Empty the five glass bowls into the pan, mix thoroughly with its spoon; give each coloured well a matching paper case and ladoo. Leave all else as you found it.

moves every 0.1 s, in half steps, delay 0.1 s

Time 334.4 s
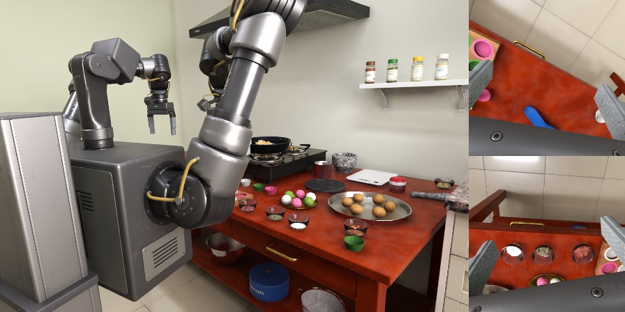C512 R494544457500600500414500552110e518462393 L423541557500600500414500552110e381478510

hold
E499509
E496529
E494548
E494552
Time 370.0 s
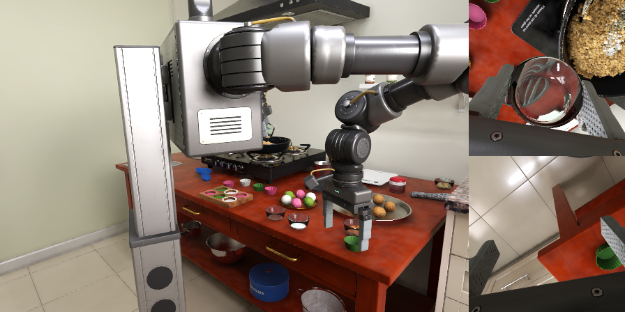C512 R561587407500600500467500595110e601490370 L537550585519597513530482593069e471475602

L488518400499488538500e644418458
L481526402499488538500e641424444
L475534408499488538500e636444433
L469542413499486538500e627474434
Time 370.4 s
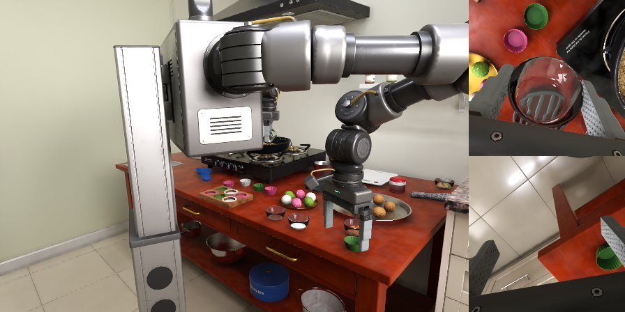C512 R561587407500600500467500595110e601490370 L534555566492599515527488596069e500459592

L462550416499486540500
L458558420499488538500
L454560425499488538500
L453562424500488536500
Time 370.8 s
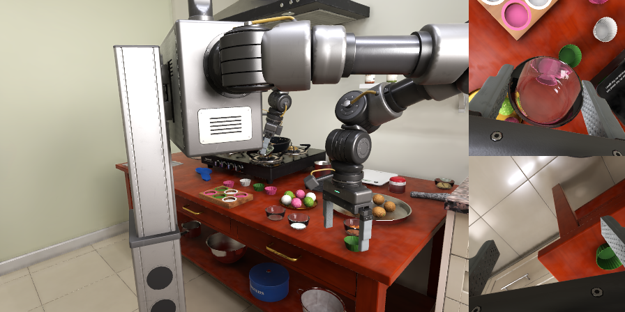C512 R561587407500600500467500595110e601490370 L526566549464592513520494598069e523466580

L453562424500488536500
L455562423500488536500
L454560425500488536500e561584437
L454560425500488536500
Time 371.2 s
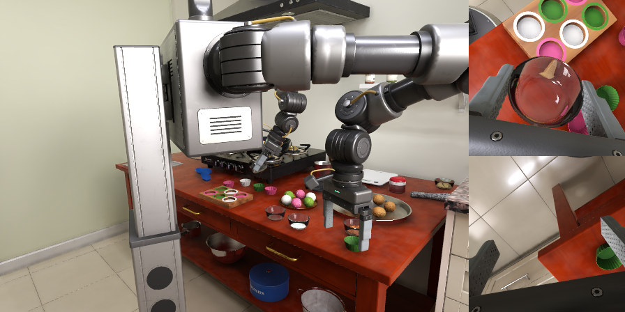C512 R561587407500600500467500595110e601490370 L516580533440579509513498599069e539483567

L456558425500488536500
L458560426500488536500
L463564436501490532500
L469568449500492523500
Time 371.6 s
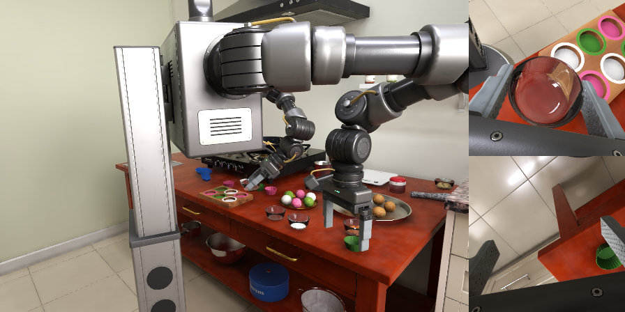C512 R561587407500600500467500595110e601490370 L508593518421561504505499600069e546504553

L483568471500496513500
L493562489
L500546500
L501528503501500498522
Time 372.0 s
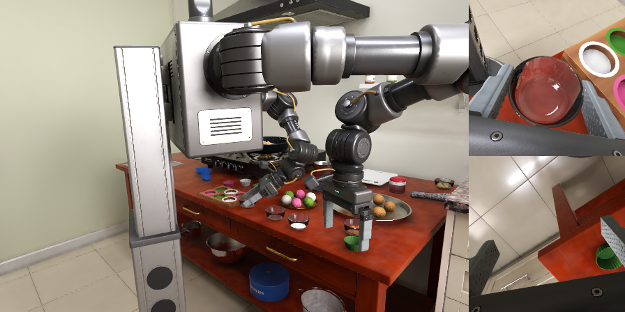C512 R561587407500600500467500595110e601490370 L505605514417556503503500600069e546517546

L499514502
L500504500
hold
hold
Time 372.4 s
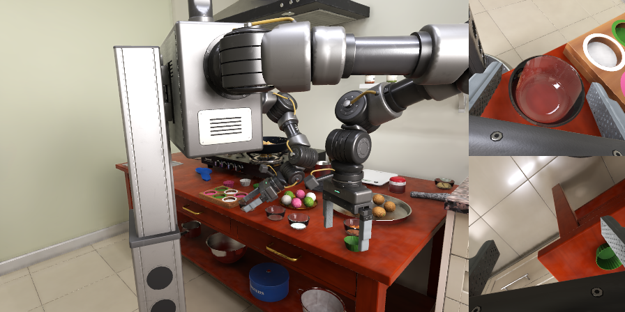C512 R561587407500600500467500595110e601490370 L505607514417556503503499600091e546518546

hold
L509490499
L522480499
L541462498498500499500
L557448495
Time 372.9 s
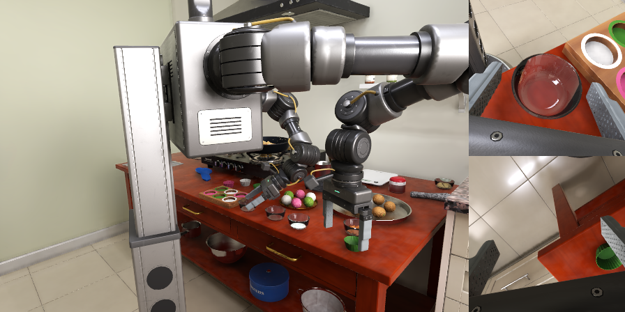C512 R561587407500600500467500595110e601490370 L511601514417556502503500600091e548514545

L569450478499496497500
L576462459499494496500e527454454
L578478442501492492500e530462439
L578490430501492490500e526476431
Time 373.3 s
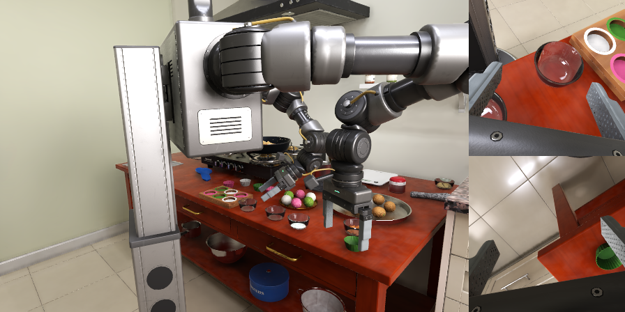C512 R561587407500600500467500595110e601490370 L526594506419559499499500600091e553504536

L575496425501490490500e519490433
L575496425501490490500e514496431
L575496425500490489500e513492426
L573498424500490487500
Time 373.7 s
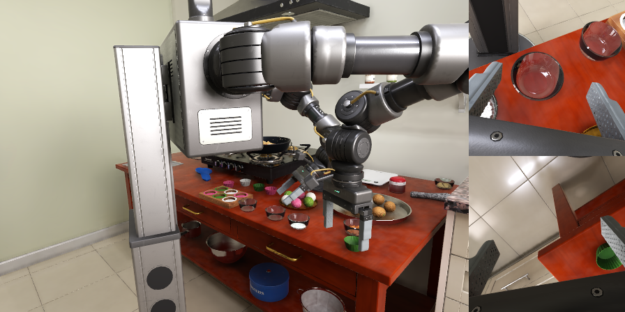C512 R561587407500600500467500595110e601490370 L541594490424565494492500600091e557503521

L571498430500490487500
L564498438501492490500
L548498453500494494500
L530500470499496496500
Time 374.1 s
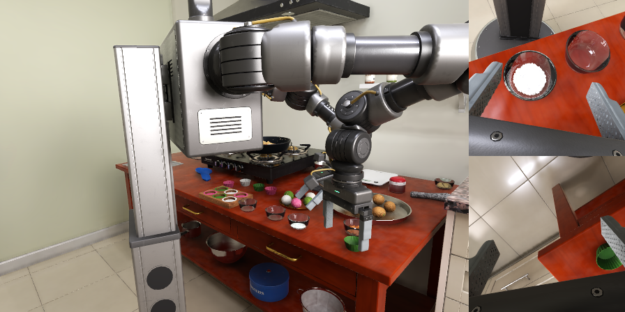C512 R561587407500600500467500595110e601490370 L555593477429570490486500599091e558503505

L514500486
L503500497
hold
hold
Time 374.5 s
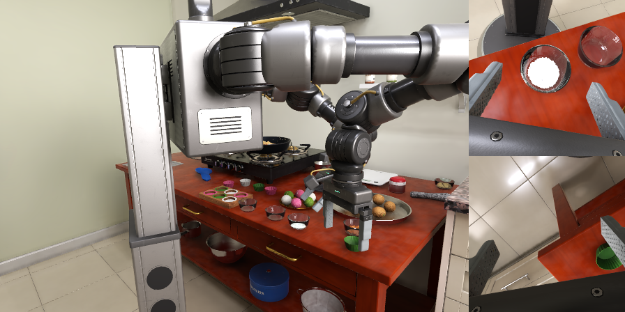C512 R561587407500600500467500595110e601490370 L556593475430571489485500599091e558503503

hold
L494510500
L484522498
L473538497
L467546497
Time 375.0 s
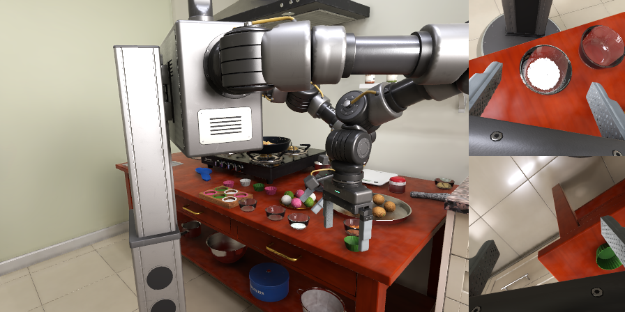C512 R561587407500600500467500595110e601490370 L554596475430571489485500599091e557506505

L466544494
L470538496
L476530496
L480524497501500498500
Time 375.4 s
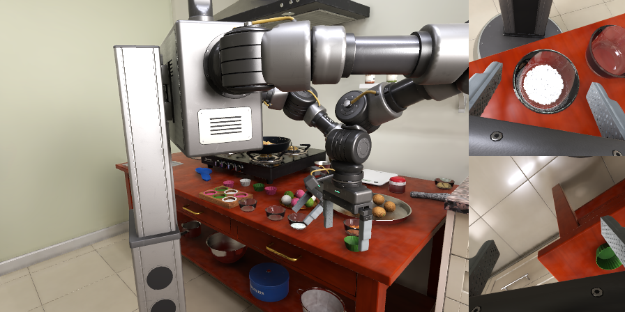C512 R561587407500600500467500595110e601490370 L548605474430570489485500599091e555513507

hold
L496504501
L500500500
L500500500500500500474
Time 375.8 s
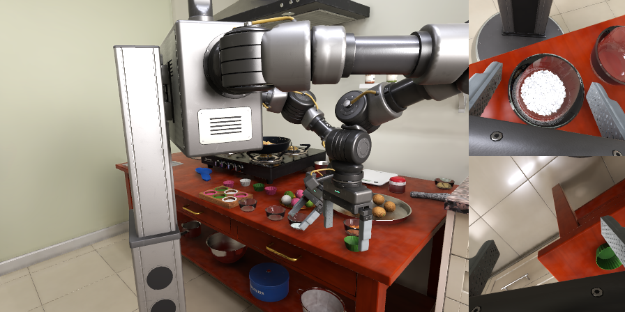C512 R561587407500600500467500595110e601490370 L546607474431571490485500599091e555514509

hold
hold
hold
L500498500
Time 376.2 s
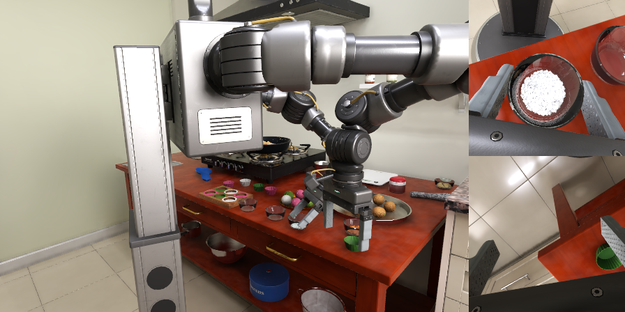C512 R561587407500600500467500595110e601490370 L546607474431571490485500599070e555514508

L500488500
L500476500500500500494
L500458500
L498444499
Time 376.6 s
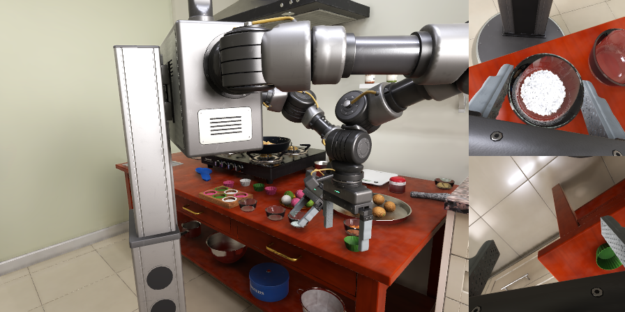C512 R561587407500600500467500595110e601490370 L546604474431571490485500599070e556511511

L499450502e509460522
L499466502
L500484500
L501494498
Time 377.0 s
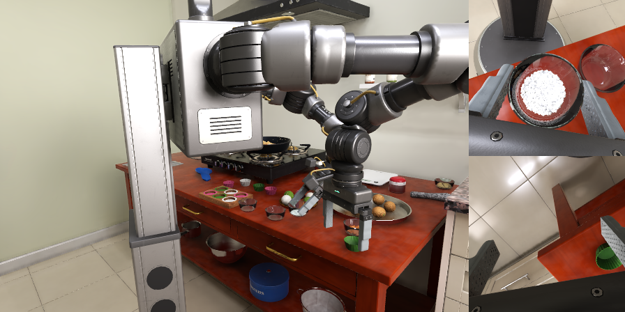C512 R561587407500600500467500595110e601490370 L546595474431571490485500599070e557505515

hold
hold
L500490511500498500500
L504480525501496496500
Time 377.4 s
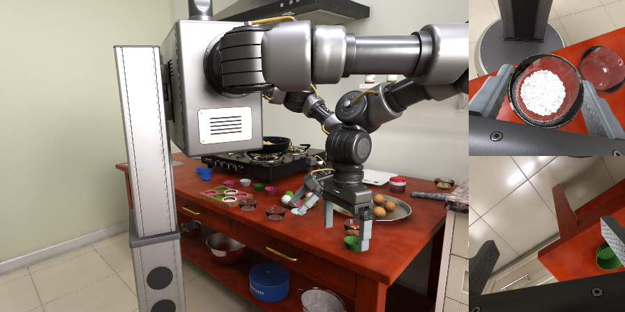C512 R561587407500600500467500595110e601490370 L546595474431571490485500599070e557505516

L509464548501494492500
L511448565501490490500
L513438577501488490500
L513434583502488488500
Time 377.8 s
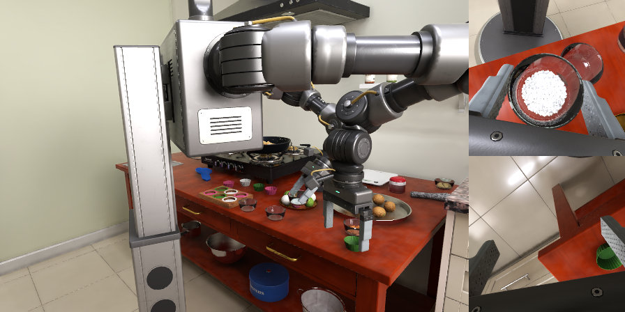C512 R561587407500600500467500595110e601490370 L548586485436575486479500598070e555496534

L513434583502490488500
L514432581502490488500e466434585
L516432582502488488500e461426580
L515432584502488488500e457416568
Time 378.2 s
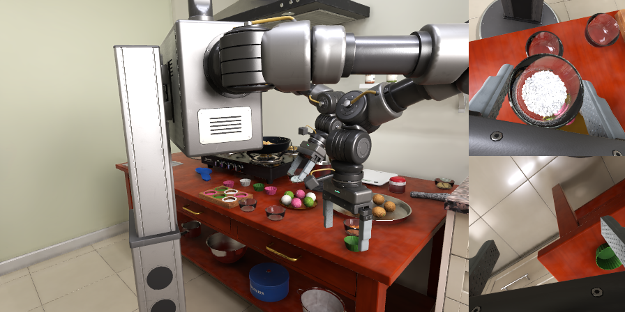C512 R561587407500600500467500595110e601490370 L551572502444581483472501596070e548482553

L513434583502488488500e453422562
L515434584502488488500e449432561
L514438588502488488500e446444557
L512442591502488488500e443450554
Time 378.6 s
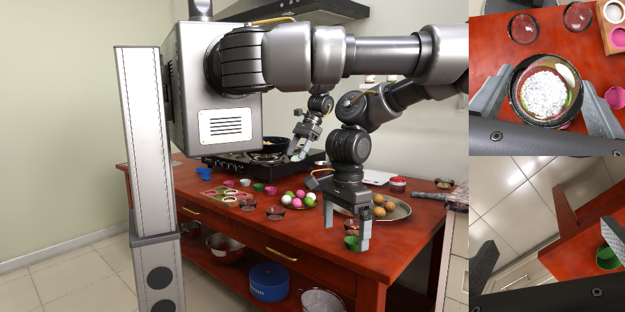C512 R561587407500600500467500595110e601490370 L554558520454586479463503593070e537468566

L509452594503488486500e442460552
L510458599503488486500e440464549
L506470604503488486500e442474545
L503480605503488486500e446482540
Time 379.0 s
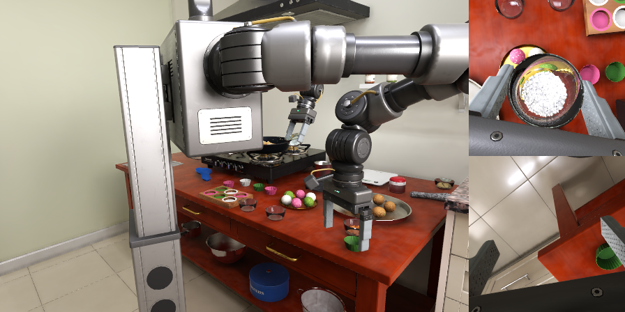C512 R561587407500600500467500595110e601490370 L556548540465591476455506589070e524460577

L501488606503488486500
L500494608502488488500
L500498608504488489500
L500500608505488487500
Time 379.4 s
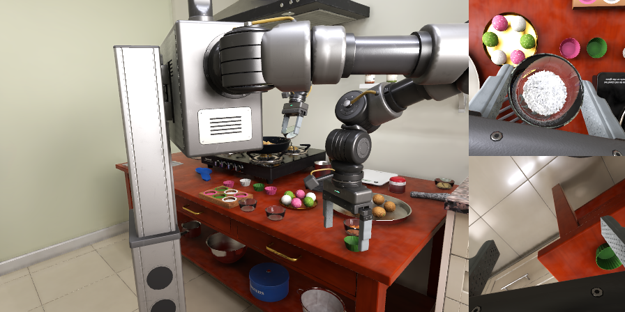C512 R561587407500600500467500595110e601490370 L556546563475594475448509585070e514459584

L500500604503490486500
L498500597502490488500e471500517
L497500573503492492500
L499500544502496494500
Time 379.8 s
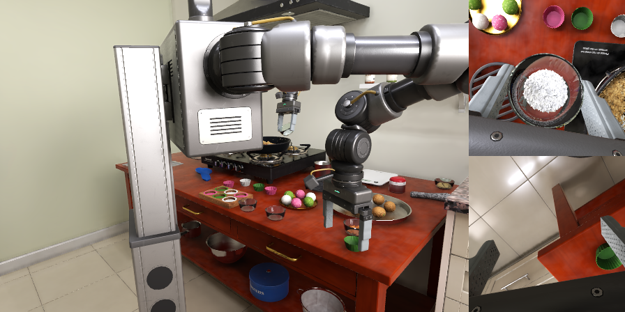C512 R561587407500600500467500595110e601490370 L556546584486596475443513581070e508460588

L502500520
hold
hold
hold
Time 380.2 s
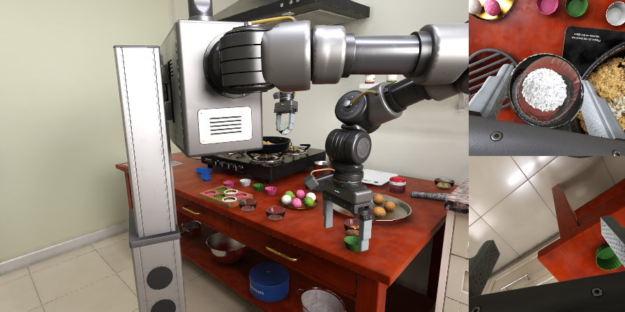C512 R561587407500600500467500595110e601490370 L556547588488596475442513580070e507460589

hold
L497502514501498496500
L492504533502496494500
L484508562501492492500
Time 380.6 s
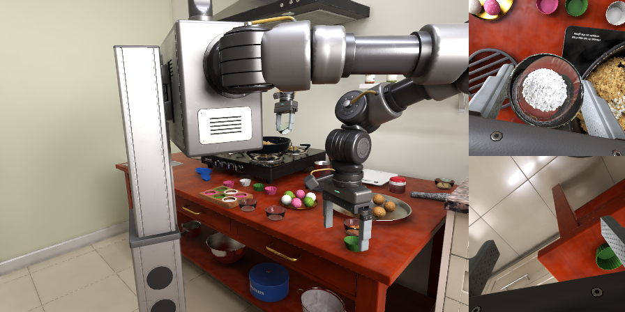C512 R561587407500600500467500595110e601490370 L556547590489596476442514580070e505461590

L476510587502490488500
L469514606503488486500
L468514610503488484500
L468512608507488481500
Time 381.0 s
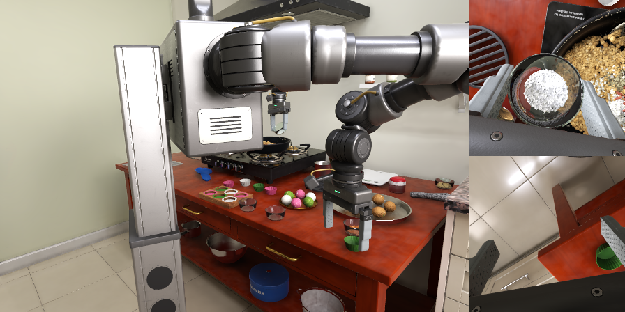C512 R561587407500600500467500595110e601490370 L551549609499597476437518576070e498465594

L469512601509488474500
L475512578513490469500e407538535
L481510555516494465500e384548535
L488504528519498464500
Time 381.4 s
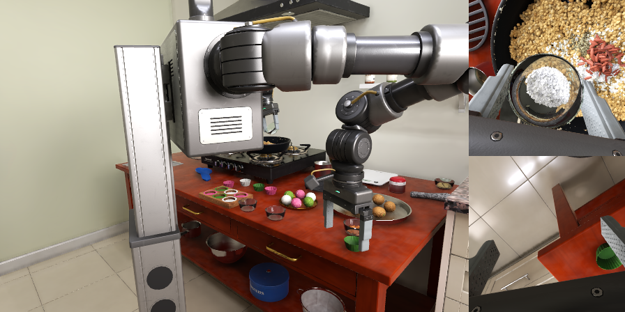C512 R561587407500600500467500595110e601490370 L545552628519597484436525572070e481473601

L495500509520498462500
L499498497520500462500
L498498493519500464500
L496498494519500464500
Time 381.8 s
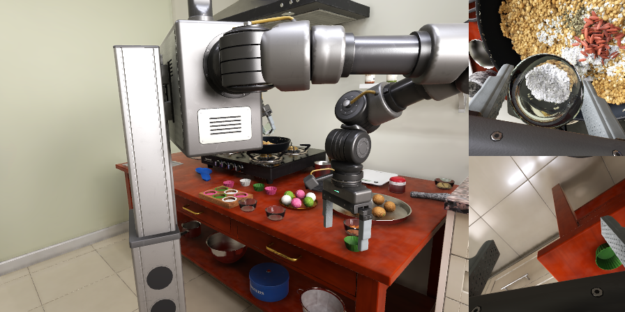C512 R561587407500600500467500595110e601490370 L543553630544590497443530576070e457481603

L495498496517500464500
L493500495517500464500
L494498494519502464500
L494496494519502464500
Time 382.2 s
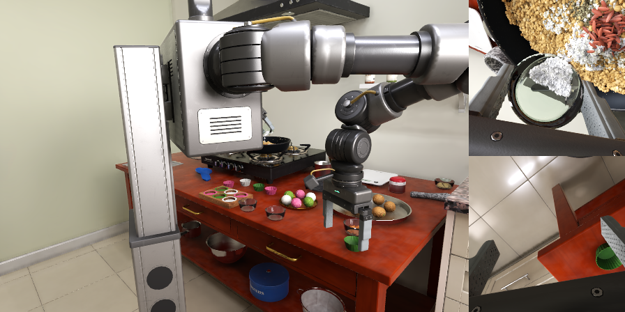C512 R561587407500600500467500595110e601490370 L542553629565575509451534580070e439489600

L494498494519500464500
L493500495519500464500
L493498495519500464500
L491496497520500462500e474500491
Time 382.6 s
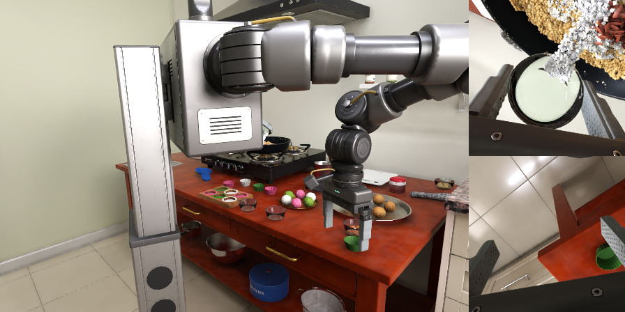C512 R561587407500600500467500595110e601490370 L541552628582555518459533585070e428493596

L491496495520500462500e492494497
L491496495519500464500e513492507
L493494495518500468500
L494496498513500475500
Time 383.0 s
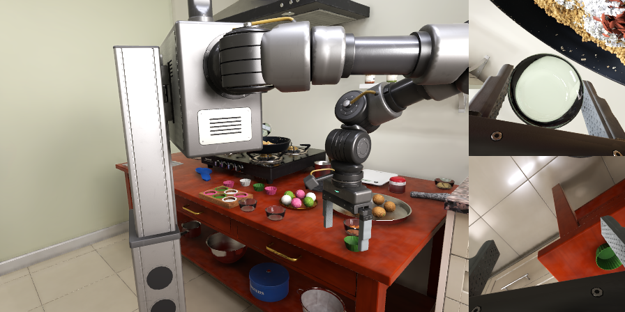C512 R561587407500600500467500595110e601490370 L539552627593530523468530590070e429492596

L496496499509500482500
hold
hold
L501498498
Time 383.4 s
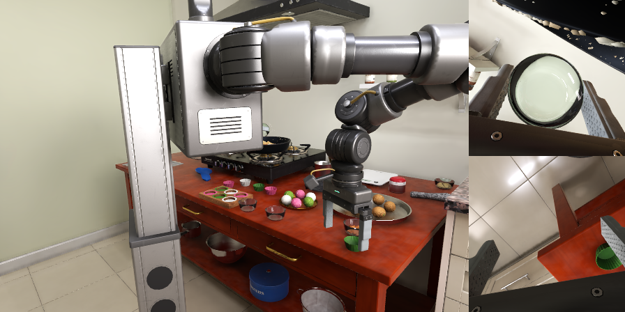C512 R561587407500600500467500595110e601490370 L538551627595519525471529591070e432493597

hold
hold
hold
hold
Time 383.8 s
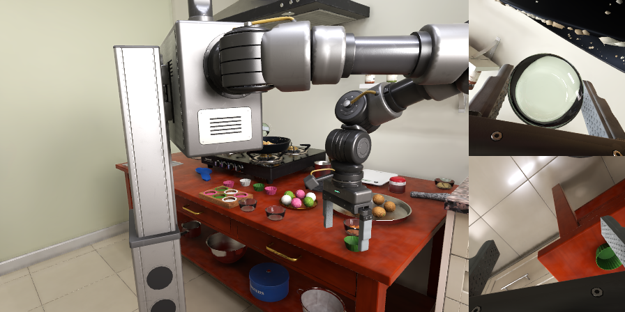C512 R561587407500600500467500595110e601490370 L539551627595519525471529591070e432493597

hold
hold
hold
hold
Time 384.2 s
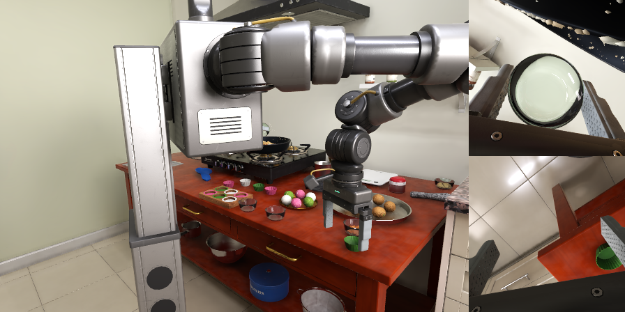C512 R561587407500600500467500595110e601490370 L539551627595519525471529591070e432493597

L502500501499500504500
L504500501495500509500
L506500502489502519500e480490495
L508500503486502527500
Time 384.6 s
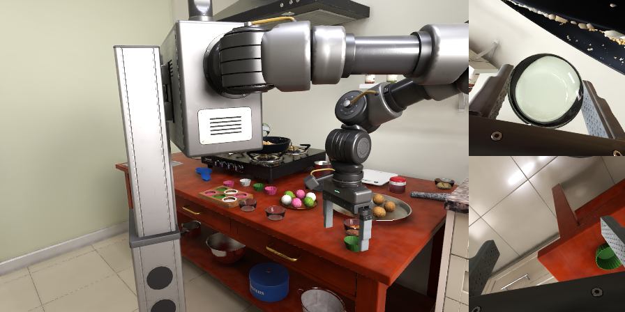C512 R561587407500600500467500595110e601490370 L539552627594524524469530590070e429492597

L506502500484500533500
L508500496484500535500
L507498486483502536500
L508498471483504536500
